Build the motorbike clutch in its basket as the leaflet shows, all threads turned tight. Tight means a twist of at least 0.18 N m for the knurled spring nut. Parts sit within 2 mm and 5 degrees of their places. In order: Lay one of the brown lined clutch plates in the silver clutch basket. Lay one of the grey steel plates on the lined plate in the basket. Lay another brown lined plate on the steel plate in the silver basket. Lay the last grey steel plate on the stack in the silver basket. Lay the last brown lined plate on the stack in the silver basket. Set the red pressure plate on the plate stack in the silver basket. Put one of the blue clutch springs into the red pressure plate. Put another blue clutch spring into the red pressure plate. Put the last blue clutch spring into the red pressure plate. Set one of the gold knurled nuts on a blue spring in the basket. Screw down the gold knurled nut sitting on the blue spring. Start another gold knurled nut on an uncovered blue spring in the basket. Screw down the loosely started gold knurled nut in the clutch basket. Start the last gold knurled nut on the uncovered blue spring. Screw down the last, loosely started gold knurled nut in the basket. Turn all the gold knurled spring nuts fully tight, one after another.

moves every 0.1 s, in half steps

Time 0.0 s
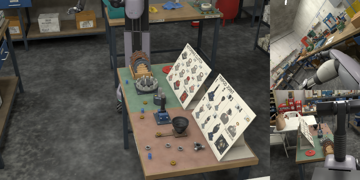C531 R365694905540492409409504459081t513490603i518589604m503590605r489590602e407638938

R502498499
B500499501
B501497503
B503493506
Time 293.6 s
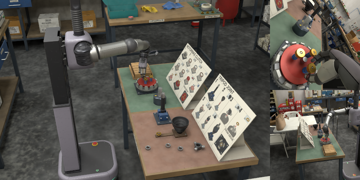C531 R508753726501600499475500403033t513517604i520562605m505562605r492534556e486682687

R497498499t500503500i500495500m500495500
Rt500503500i500495500m500495500
Rt500503500i500495500m500495500
Rt500503500i500495500m500495500
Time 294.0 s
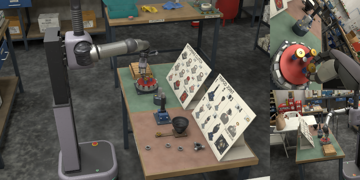C531 R508753726501600499475500403024t513520604i520556605m505556605r492534556e486682687

Rt500504500i500495500m500495500
Rt500501500i500498500m500499500
Rt500508498i499496498m500496498r500500499
Rt501517495i498492497m499493496r500500497
Rt502523492i498488496m499489495
R498498501500506500500
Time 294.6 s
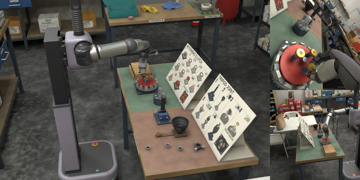C531 R508753726501600499475500403018t513523604i520553605m505553605r492534553e486682687

R498498501500540500500t502522493i498488496m500489496r500500498
R498498501500576500500i498488496r500500498
R498498501500604500500t501515496i499491497m500492497r500500498
R496498501500614500500r500500498
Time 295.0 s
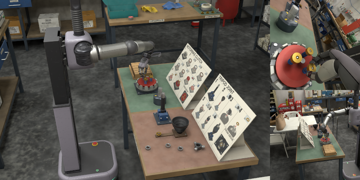C531 R509753726500600499438500421018t511523604i520552605m505554605r492534551e486685687

R496498501500600500500t504517495m499489496r500500498
R497498503500578500500t505515496i498493498m500490496r500500498
R497498503500562500500t505517495i498492498m500489496r500501498
R497498503500554500500t506520494i498491497m500488495
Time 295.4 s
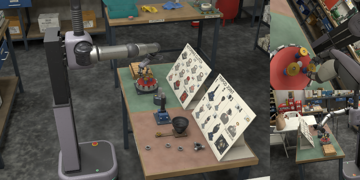C531 R508753726500600499410500456018t510523604i520552605m506554605r492534548e488688683

R499498503500550500500t506522492i498489496m499487494
R499498503500550500500t507522492r500501499
R499498503502550499500
R499498504502550499500m498486494r500501499
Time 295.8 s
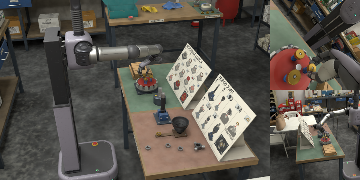C531 R508753726500600499402500480017t510524604i521551605m506555605r492536547e489688678

R497498505500550500500
R499498504500546500500
R499498504500534500500t508521492
hold
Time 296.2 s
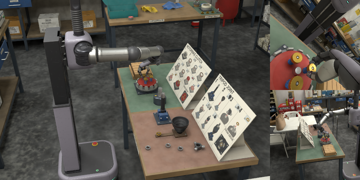C531 R508753726499600499400499505017t510524604i521551605m505555605r492536547e491688672

hold
hold
Rt509521492
hold
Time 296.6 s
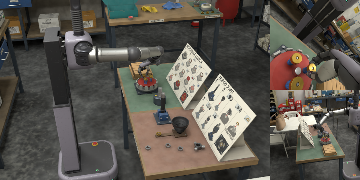C531 R508753726499600499400499508017t512524604i521551605m505555605r492536547e491688671

Rt504511497i498495498m499492497
Rt499500500i500499500m500499500
Rt499498500i500501500m500502500
Rt499497500i500503500m500503500
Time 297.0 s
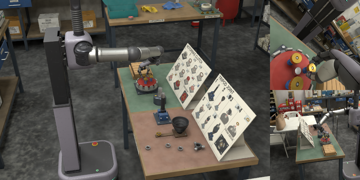C531 R508753726499600499400499508021t511522604i521553605m505557606r492536547e491688671

Rt500497500i500504500m500503500
Rt500493500i500510500m500507500r500499502
Rt501493500i500512499m500507499r500499504
Ri499509499r500499505
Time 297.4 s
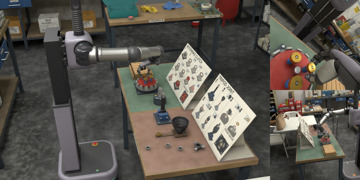C531 R508753726499600499400499508033t511517604i521562605m505563606r492535549e491688671

Ri499503500r500499505
Rr500499504
Rr500499503
hold
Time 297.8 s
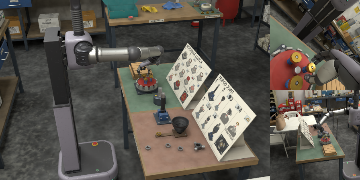C531 R508753726499600499400499508039t512514604i520565605m505565605r492534554e491688671

R498500501500480500500t501500501r500500501
R498500501500442500500r500500501
R498488494500408500500
R499468485500388500500
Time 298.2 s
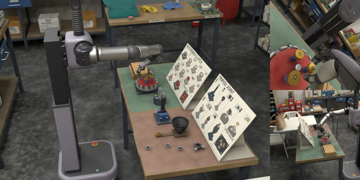C531 R509753726500600500401500484039t513514605i520565605m505565605r492534555e490688677

R503460463499380498500
R509470432499378498500e506446481
R511496425500378500500e505438471
R508522441498378501500e502452480
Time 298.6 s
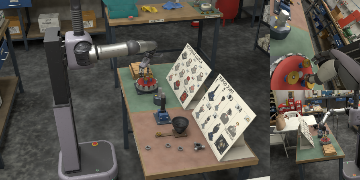C531 R510749716501600500440501420039t513514605i520565605m505565605r492534555e490681677

R503532465498398501500e499470492
R499524485498434501500e500488500
Re499494498
hold
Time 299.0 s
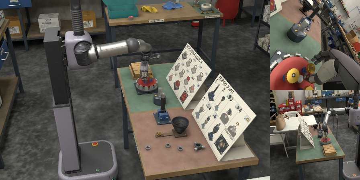C531 R510753713501600500473500404039t513514605i520565605m505565605r492534555e490677676

hold
hold
R497500503t500505500i500496500m500496501
Ri500495500
R497502503t500506500i500495500m500495500
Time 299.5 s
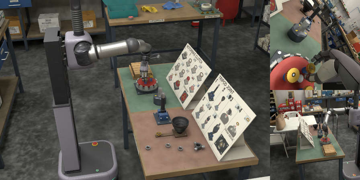C531 R510753713501600500474500404033t513517605i520562605m505562606r492534555e490677676

R499500503500506500500t500505500i500495500m500494500
R498500501500538500500t500505500i500495500m500494500
R498498501500572500500t500505500i500495500m500495500
R500498500500582500500t500505500i500495500m500494500
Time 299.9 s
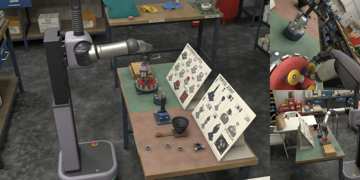C531 R510753714501600500458500409022t512522605i520556605m505556606r492534555e490679676

R500498500500572500500t500500499i500499500m500494500
R498498501500560500500t501510497i499496499m500495498r500500499
R496500501500552500500t502517495i499494498m499492496r500500497
R499500503500550500500t503521494i498492498m499490495
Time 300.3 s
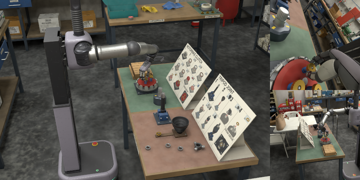C531 R510753713501600500430500429020t512523604i520555605m506555606r492534555e490682675

R499498503500550500500t503520494
R498498501500550500500t504521493i498490497m500490496r500500498
R496498501500550500500t506522492i498488496m500489495r500500498
R496498501500550500500t507524491i498488496m500488495r500500498
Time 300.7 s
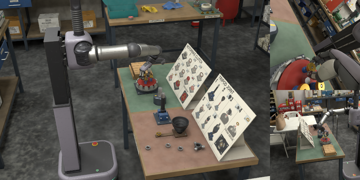C531 R511753714500600499411500454017t509525604i520554605m505554605r492534551e491683672

R496498501500548500500r500500498
R498498501500534500500r500500498
hold
Rt509524491r500501498
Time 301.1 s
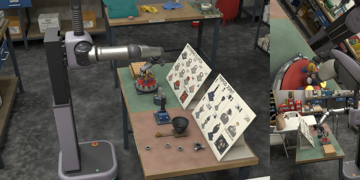C531 R511753714500600499404500473017t509525604i520554605m506554605r492534549e491683669

hold
hold
R496498501500514500500
R498498501500526500500t510524491i498488496r500501499
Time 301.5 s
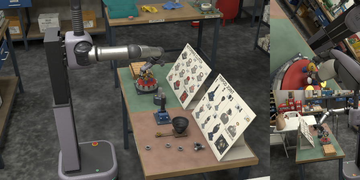C531 R511753714500600499403500474017t509525604i520554605m506554605r492535548e491683668

R498498501500536500500
R498498501500540500500
R498498501500542500500
R497498499500540500500
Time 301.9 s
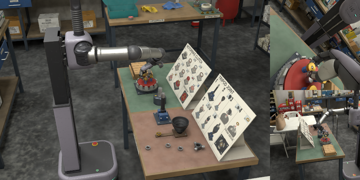C531 R511753714500600499400500496017t510525604i521554605m506554605r492536547e492684664

R496498499500530500500
hold
Rt511524491r500501500
hold
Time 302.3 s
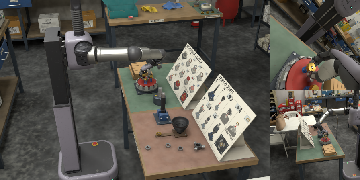C531 R511753714500600499400500509017t510525604i521553605m506554605r492536547e492683661

Rt512525490
hold
R498498501500508500500
R497498499500520500500
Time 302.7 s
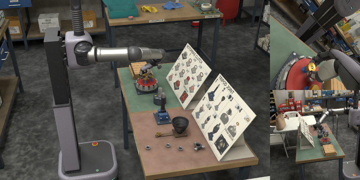C531 R511753714500600499400500510017t510525604i521554605m506553605r492537547e492683661

R497498499500532500500
R497498499500538500500
R497498499500540500500t513525490
R496498499500542500500
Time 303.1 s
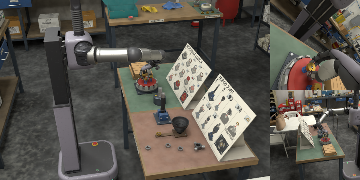C531 R511753714500600500404500528017t510525604i521554605m506554605r492537547e492683657

R496498499500536500500
hold
hold
hold
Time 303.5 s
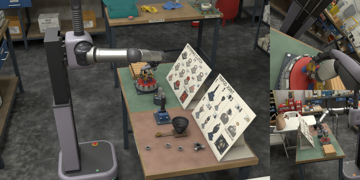C531 R511753714499600500409500542017t510525604i521554605m506554605r492537547e492682653

hold
Rt511519493i498491497m499491496
Rt504507499i499497499m499497499
Rt500499500i500501500m500501500
Rt500498500i500502500m500502500
Rt501497500i500504500m501504500
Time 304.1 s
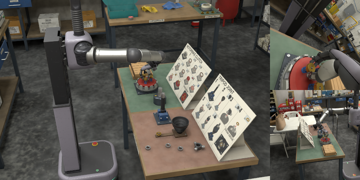C531 R510753714499600500409499542020t509522605i521555605m506555605r492537547e492682653

Rt502497500i500505500m500505500
Rt503491500i500509500m500509500r500498504
Rr500497505
Rt502495500i499505500r500498506
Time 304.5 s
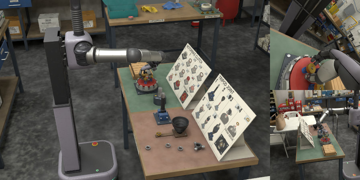C531 R510753713499600500409499542036t511515605i521563605m506563605r492535550e491682653

Rr500499505
Rm499501500
Rr500500502
R499498503500494500500t500501500
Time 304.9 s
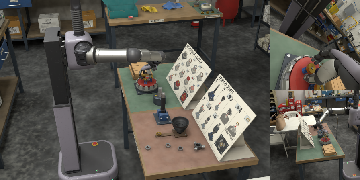C531 R510753713499600500409499542039t512513605i520564605m505565605r492534555e491682653

R499500503500462500500
R501496502499424498500
R508480510499396498500
R517464520500384500500
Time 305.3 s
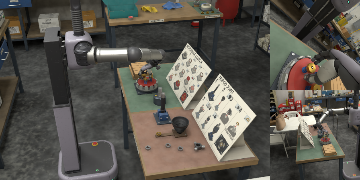C531 R511753714500600500401500511038t512514605i520564605m505565605r492534555e492683661

R534466533498386501500
R548480545498392501500
R547502546498392501500
R533522536500388500500
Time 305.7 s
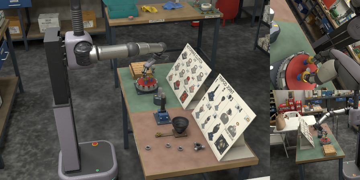C531 R518749719500600500413500451038t512514605i520564605m505565605r492534555e488686683

R518528522500402500500
R507522508499436498500
hold
hold
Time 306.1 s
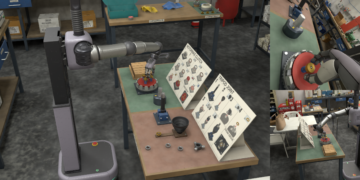C531 R520753722500600499441500419038t512514605i520564605m505565605r492534555e484689691

Rm501500500
hold
Rt500505500i500496500m501496500
R503504497i500495500
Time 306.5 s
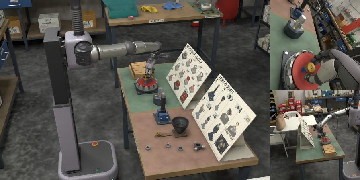C531 R520753722500600499442499418037t512515605i520564605m505564605r492534555e484688692

R505506496t500505500i500495500m500496500
Rt500505500i500495500m500495500
R502500499500502500500t500505500i500495500
R498498501500516500500t500505500i500495500m500495500
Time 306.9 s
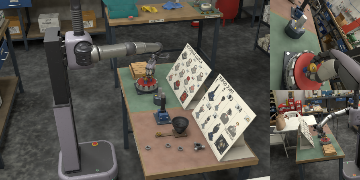C531 R521754722500600499442500419023t512521605i520556605m505557605r492534555e484689692

R498498501500530500500t500505500i500495500m500495500
R498500501500542500500t500500499i500495500m500498500
R498500501500548500500t501506498i500498499m500498499
R498500501500550500500t502516495i499494498m499493497r500500499
